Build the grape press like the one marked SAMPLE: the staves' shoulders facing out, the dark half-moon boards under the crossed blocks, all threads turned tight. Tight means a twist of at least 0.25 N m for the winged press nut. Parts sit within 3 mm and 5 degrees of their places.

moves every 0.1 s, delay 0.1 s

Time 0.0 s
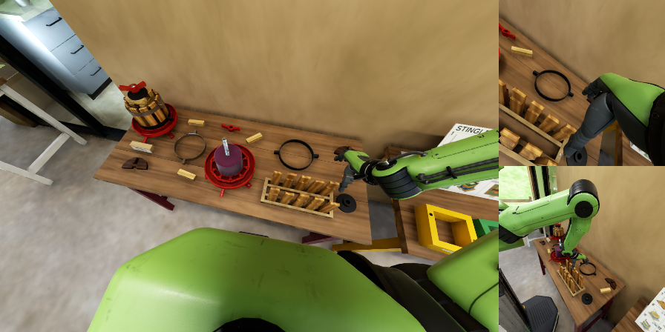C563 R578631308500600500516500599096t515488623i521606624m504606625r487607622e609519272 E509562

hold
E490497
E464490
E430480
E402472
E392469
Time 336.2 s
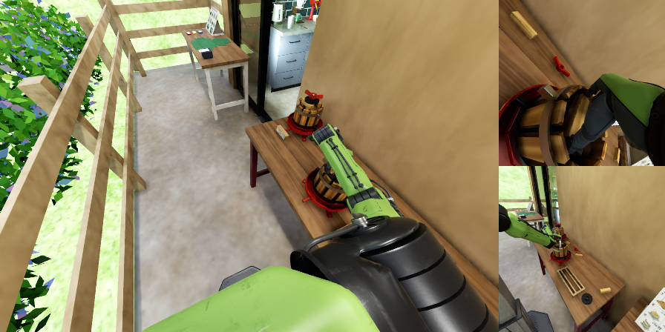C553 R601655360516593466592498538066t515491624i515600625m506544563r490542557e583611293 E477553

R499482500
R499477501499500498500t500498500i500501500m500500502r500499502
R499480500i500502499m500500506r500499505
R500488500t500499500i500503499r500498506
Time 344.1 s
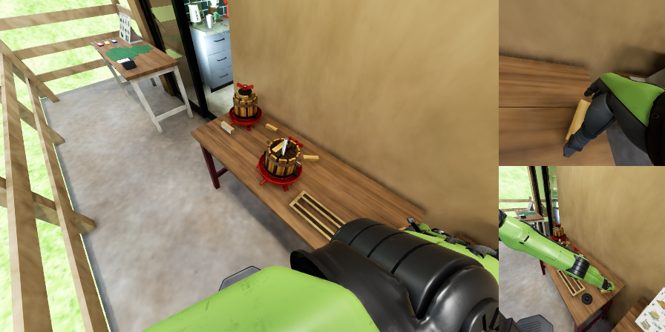C553 R669695301490596527595501531071t515488623i515606624m506543574r490540566e612595250 E477553

R500511500501500499500
R500507500
hold
hold
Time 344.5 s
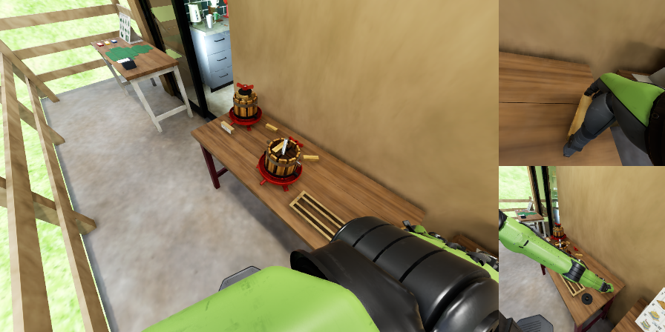C553 R669698301491596528595500531071t515488623i515606624m506543574r490540566e609600251 E477553

Rt500508501i500491502
Rt500509501i500490502
Ri500491501
Rt500502501i500498501
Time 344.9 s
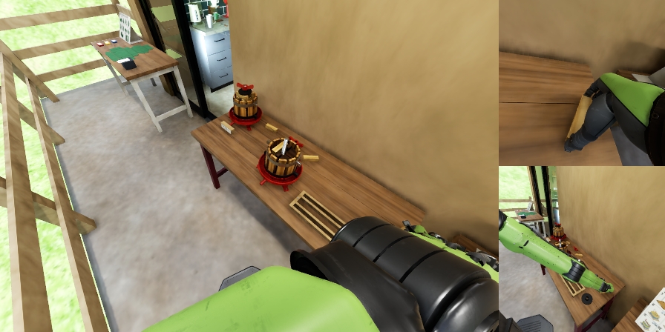C553 R669698301491596528595500531062t515494624i515599625m506543574r490540566e609600251 E477553

Rt500509502i500492502m500500499r500500499
Rt500516503i500485503m500500497r500500497
Rt500521502i500480502
Ri501481502m500500497r500500497
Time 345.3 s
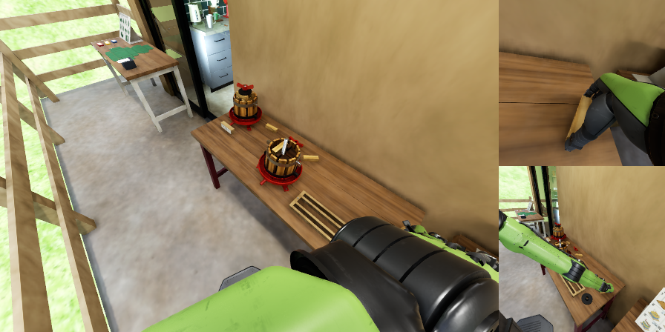C553 R670698301491596528595499531060t515495625i515598626m506543572r490541563e609600251 E477553

Rm500500497r500500497
Rm500500497
Rm500500497r500500497
R500499500
R500493500t501519502m500500497r500501497
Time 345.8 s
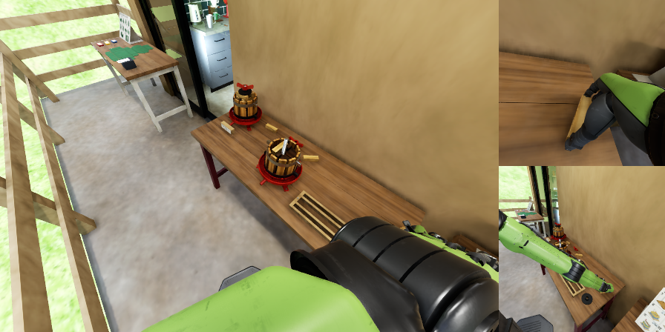C553 R669698301491596528595500531060t515495625i515598626m506543567r490541559e609600251 E477553

R500486501499500501500
R500481501498501501500m500500497r500501498
R499480502
R496484508499500500500m500501498r500501499
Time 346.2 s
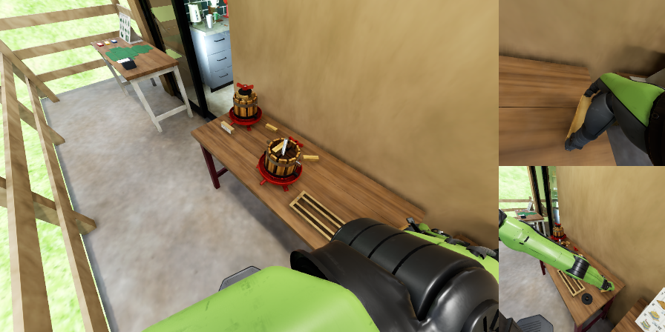C553 R669691302490596526595501530060t515495625i515598626m506543564r490542557e614590250 E477553

R491489518500498499500
R484494530502497499500
R479497539504497498500
R474498545505496498500
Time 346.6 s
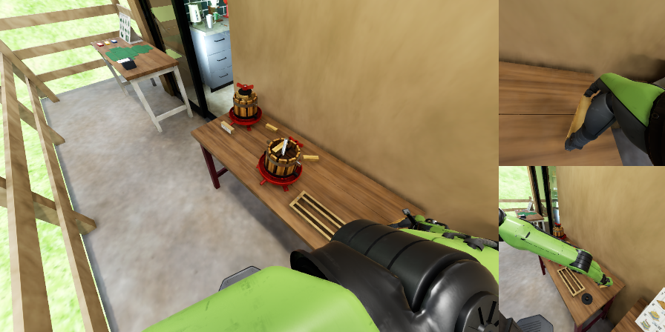C553 R664688312491596528594499533060t515495625i515598626m506544563r490542556e616587253 E477553

R470498547505496498500
R468496546505496498500
R467495544504496498500
R467493543504496497500
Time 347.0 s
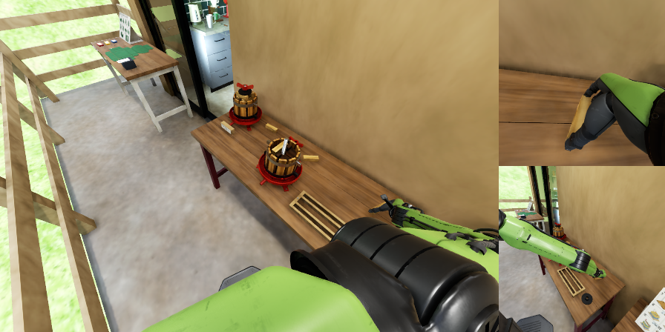C553 R651687331492594534592494538060t515495625i515598626m506544563r490542556e613591258 E477553

R466491543504496498500
R465489543504496498500
R465487541504497498500
R464485540504497498500
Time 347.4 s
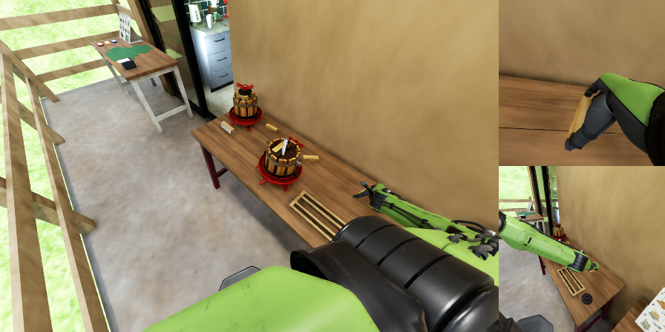C553 R637683349494592539590488542060t515495625i515598626m506544563r490542556e610596262 E477553

R464482539504497499500
R465479537504497499500
R465477536504497498500
R464476535503496498500
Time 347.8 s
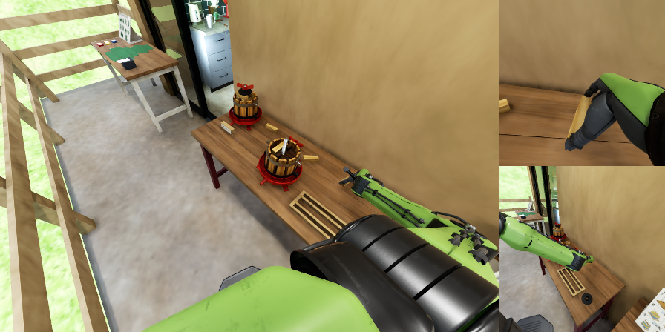C553 R623675365494590543588484545060t515495625i515598626m506544563r490542556e607600268 E477553

R463474533503497498500
R464472532503497499500
R464470530503497499500
R464469528503497499500
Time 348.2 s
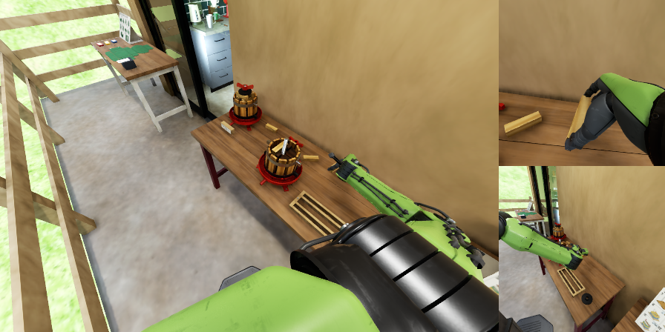C553 R608664378494588547585480548060t515495625i515598626m506544563r490542556e602604274 E477553

R463467525502497498500
R462466523501497498500t502519502i500482502m500501499r499501499
R461466521501497499500
R459467518500497499500
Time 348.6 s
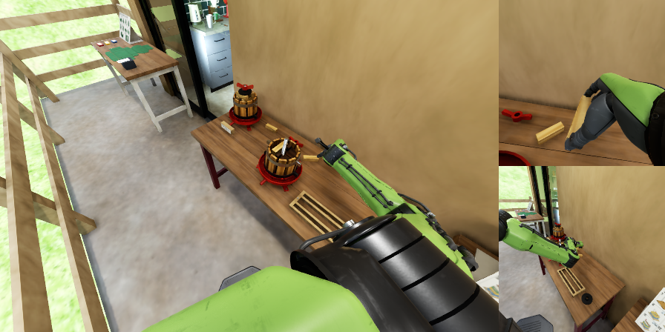C553 R593650388495588548583477551061t516495625i515598626m506545562r489543556e596607280 E477553

R457469514499496500500
R453475508496496500500
R451484502494495501500
R448496495491495502500
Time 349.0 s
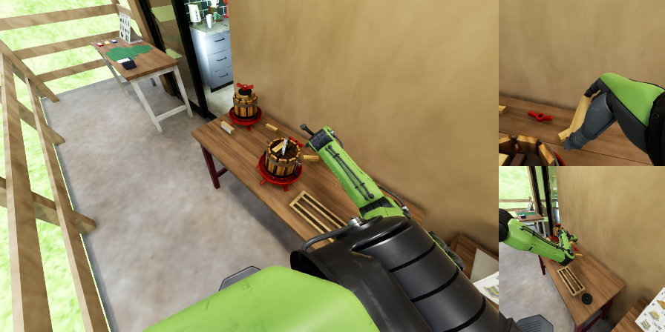C553 R574640391492590543580480557061t517495625i515597626m506545562r489543555e586613287 E477553

R449505489489494503500
R452511487488494503500
R459513488490495504500t499519502
R468513491492496504500
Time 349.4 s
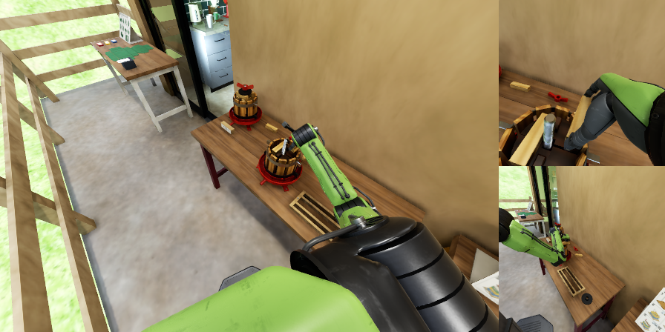C553 R555643386485595528576492565061t517495625i515597626m506545562r489543555e572620290 E477553

R477510494494498503500
R488506496497499502500
R495502498
hold
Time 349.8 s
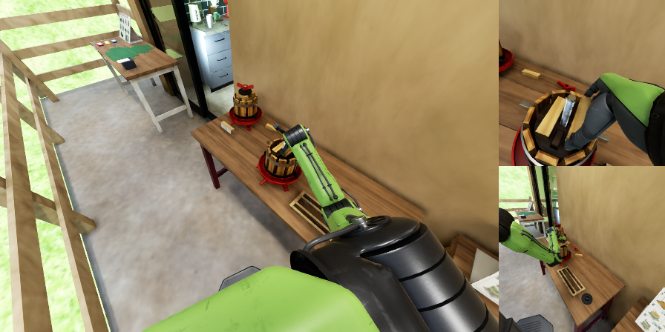C553 R549646384482596523574498567061t516495625i515597626m506545562r489543555e568622290 E477553

hold
R500506501500500501500
R500513502501500502500
R500517501
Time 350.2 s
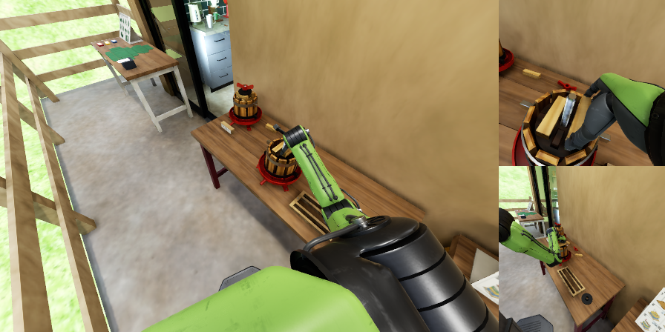C553 R548648385481595524574498567061t516495625i515597626m506545562r489543555e568623290 E477553

R500516500501499501500
R500515500500499501500
R500513500t500514502i501486502
Rt500505501i500495501
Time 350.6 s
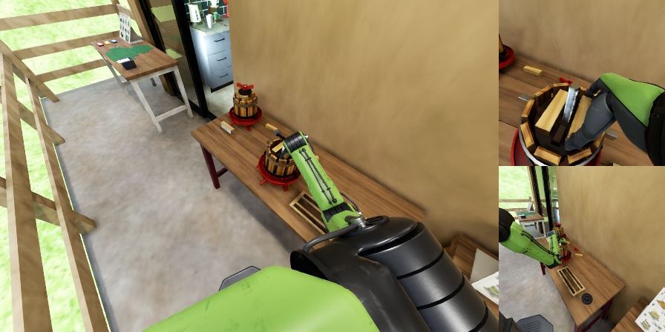C553 R548655385479595524574499568061t516495625i515597626m506545562r489543555e567624288 E477553

R500502499t500499500i500501500
Rt500498500i500502500
Rt500497500i500503500
R500500500i500502500
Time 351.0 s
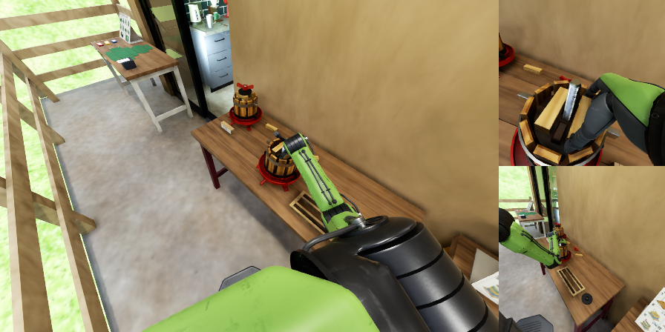C553 R548655385479595524574499568066t515492624i515601625m506545562r489543555e567624288 E477553

hold
Rt500499500
Ri500501500
Rm500499503r500499503
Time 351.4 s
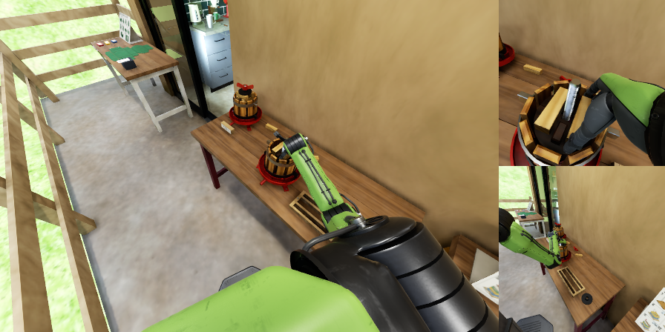C553 R549655385479595524574499568068t515490624i515602625m506545562r489543555e567624287 E477553

Ri500501500m500498507r500499505
Rm500499508
Rm500499507r501499505
Ri500501500m500500505r501499505
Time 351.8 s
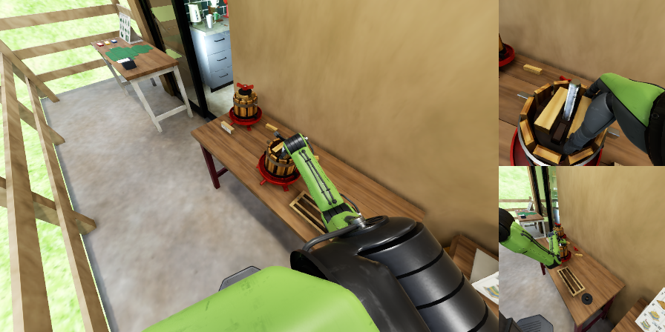C553 R549655385479595524574499568067t515490624i515603625m506544570r489542561e567624288 E477553

Rm500500504
R499498500r500499503
R499491500r500499502
R499483500501501499500
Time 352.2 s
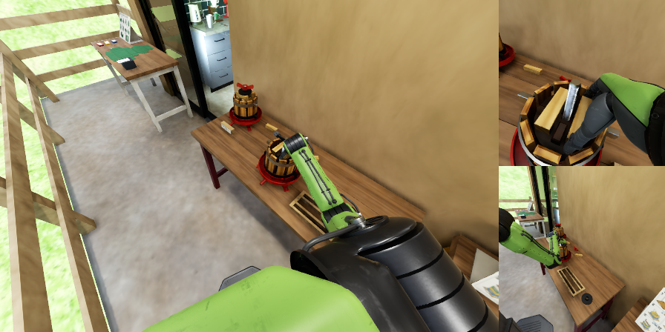C553 R548654385479595524574499568067t515490624i515602625m506543574r490541565e567624288 E477553

R500478500
R500480500500501499500
R500487500500500499500
hold
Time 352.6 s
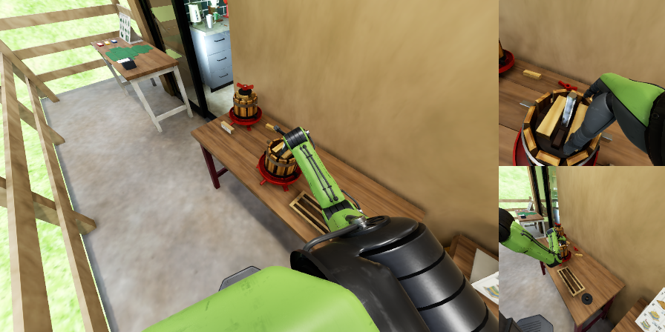C553 R548647385481595525574497567067t515490624i515602625m506544574r490540566e568622290 E477553

hold
hold
R510498501502502500500
R521496503505504499500
R534494504509506498500
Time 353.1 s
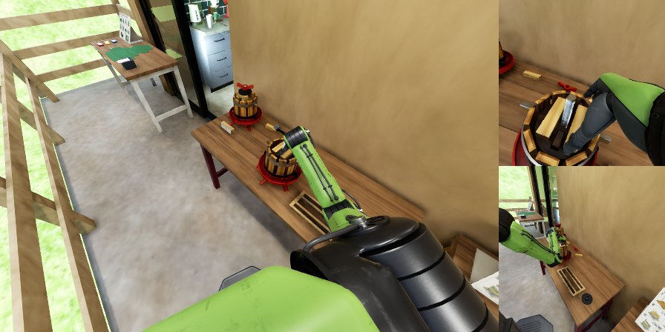C553 R551646385482595527576496565067t515490624i515602625m506544574r490540566e572621289 E477553

R543493503510506498500
R549495500511507497500
R552499496510507497500
R552507491508506498500
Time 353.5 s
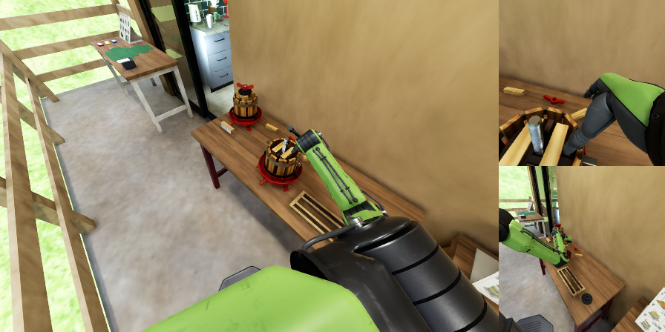C553 R569644386488590541581485557067t515490624i515602625m506544574r490540566e587614283 E477553

R550513487506505498500
R548518483504504499500
R546520480502503499500
R545522477500503499500
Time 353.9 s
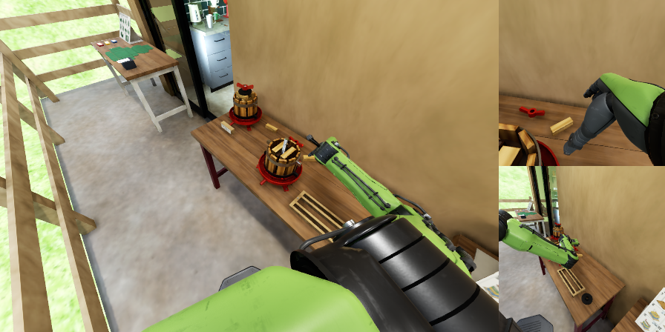C553 R589650381493587549584479550067t515490624i515602625m506544574r490540566e601604275 E477553

R543522475
R542522473499502501500
R541521471498501502500
R540520469497501502500
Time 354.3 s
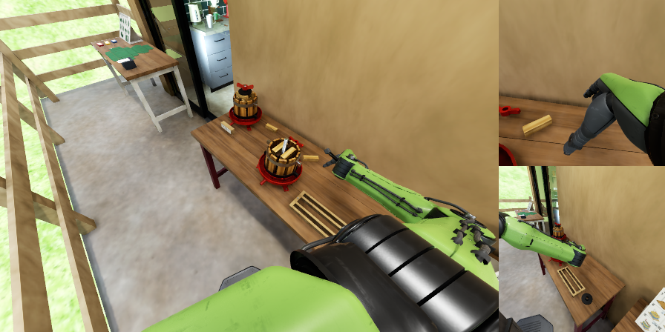C553 R607659371494587548585480548067t515490624i515602625m506544574r490540566e611591270 E477553

R540519467496501502500
R539518465495501503500
R538516465493501504500
R534513466493502504500
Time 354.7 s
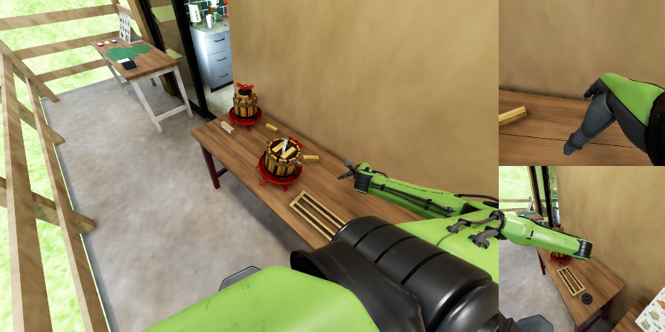C553 R623666357490590543586486548067t515490624i515602625m506544574r490540566e617577270 E477553

R529511468492502504500
R522508474493502504500
R516506480494501503500
R508502489
